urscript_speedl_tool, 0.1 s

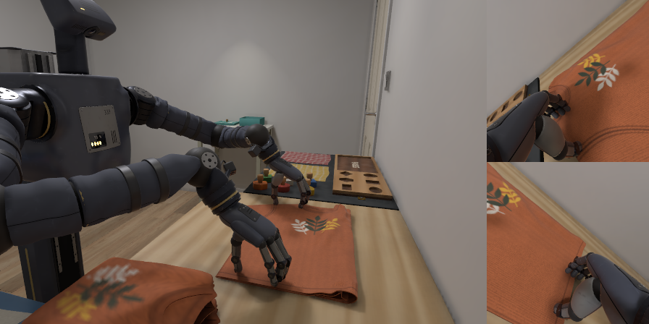R 31 334 518, 1 100 -1, 96 -1 -29, 60, tips 15 10 125, 21 84 126, 4 84 126, -12 85 122, -28 87 110. L 141 334 870, 1 100 0, -96 1 29, 60, tips 15 -9 125, 21 -84 125, 4 -84 126, -13 -85 122, -28 -87 110. Base. Camera 355, 0 24 97, 100 -1 0

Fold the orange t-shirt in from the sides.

speedl(in_tool([-0.002, 0.003, 0.022, 0.00, 0.00, 0.00]), a=5) # right
rq_move(96) # right
set_thumb([0.000, 0.000, 0.000]) # right
set_index([0.000, 0.000, 0.000]) # right
set_middle([0.000, 0.000, 0.000]) # right
set_ring([0.000, 0.000, 0.000]) # right
set_little([0.000, 0.000, 0.000]) # right
speedl(in_tool([0.007, 0.000, 0.009, 0.00, 0.00, 0.00]), a=5) # left
rq_move(96) # left
set_thumb([0.000, 0.000, 0.000]) # left
set_index([0.000, 0.000, 0.000]) # left
set_middle([0.000, 0.000, 0.000]) # left
set_ring([0.000, 0.000, 0.000]) # left
set_little([0.000, 0.000, 0.000]) # left
set_base([0.000, 0.000, 0.00])
